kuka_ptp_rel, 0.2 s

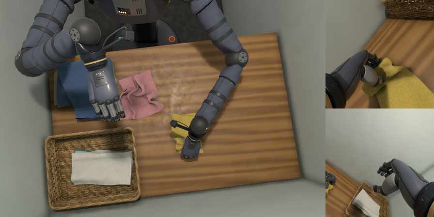R joints 99 16 -50 105 46 -99 53, 537 7 482, 47 14 -87, 83 25 50, 40, tips 15 19 124, 21 74 126, 4 74 126, -12 75 122, -27 76 109. L joints 63 42 -67 78 56 -56 24, 673 246 27, -1 1 -100, -98 22 1, 31, tips 15 -23 124, 21 -69 125, 4 -69 126, -12 -69 122, -27 -70 110. Torso joints 642. Base. Camera 604 134 1169, -10 0 -100, -2 100 0

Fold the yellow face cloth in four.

R: GRIP(39.7)
L: PTP_REL {A1 0.34, A2 -0.61, A3 -0.01, A4 -1.07, A5 0.63, A6 -0.46, A7 -0.67}
L: GRIP(44.3)
L: SET_thumb({thumb_x 0.0, thumb_y 4.6, thumb_z -0.8})
L: SET_index({index_x -0.1, index_y -1.9, index_z -0.2})
L: SET_middle({middle_x 0.0, middle_y -2.7, middle_z -1.2})
L: SET_ring({ring_x 0.0, ring_y -1.9, ring_z 0.0})
L: SET_little({little_x 0.0, little_y -2.7, little_z 0.0})
